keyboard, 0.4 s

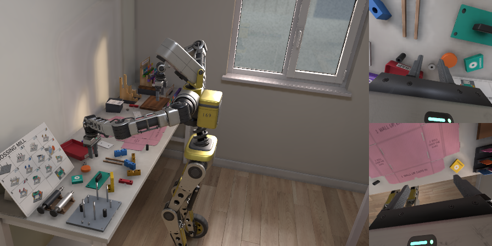R -119 841 2114, 0 100 0, 22 0 98, 110. L -455 998 1569, 0 100 0, -28 0 -96, 38. Base. Camera 1072, 3 44 90, 100 -6 0

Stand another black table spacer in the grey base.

L> a8 f3 w77 q2
